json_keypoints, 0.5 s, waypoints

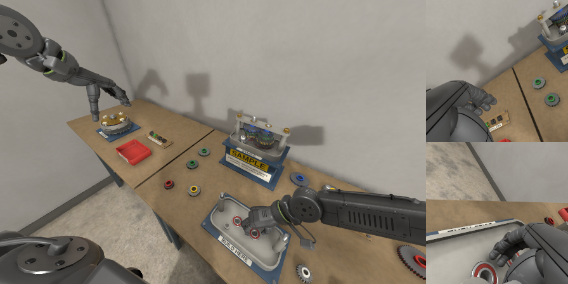R 359 -22 47, 0 0 -100, -28 96 0, 38, tips 12 12 104, 20 63 106, 5 63 106, -8 35 48, -18 35 43. L 364 438 395, 0 0 -100, -100 0 0, 81, tips 13 10 103, 18 -89 104, 3 -90 105, -11 -90 102, -24 -88 86. Base. Camera 132 35 571, 73 30 -62, 39 -92 0
{"right": {"points": [359.0, -21.5, 167.2, 366.9, -49.5, 47.2, 350.8, 6.4, 47.2], "thumb": [12.2, 12.5, 104.5], "index": [20.2, 63.3, 105.8], "middle": [5.1, 63.2, 105.6], "ring": [-8.2, 35.5, 47.6], "little": [-18.2, 34.6, 43.3]}, "left": {"points": [364.5, 438.1, 514.7, 313.9, 437.8, 394.9, 414.5, 437.7, 394.6], "thumb": [12.6, 10.4, 103.3], "index": [17.7, -89.1, 104.2], "middle": [3.4, -89.6, 105.2], "ring": [-10.5, -90.1, 102.1], "little": [-23.6, -87.9, 85.7]}, "base": [0.0, 0.0, 0.000]}

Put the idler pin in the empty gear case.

{"right": {"points": [359.6, -22.5, 177.7, 369.3, -57.1, 57.7, 349.4, 11.9, 57.7], "thumb": [12.2, 6.4, 104.5], "index": [20.2, 71.8, 105.8], "middle": [5.1, 71.0, 105.6], "ring": [-8.1, 33.2, 52.8], "little": [-17.8, 33.1, 47.9]}, "left": {"points": [364.3, 438.2, 514.8, 313.6, 437.9, 394.9, 414.2, 437.9, 394.6]}, "base": [-0.1, -0.1, 0.000]}
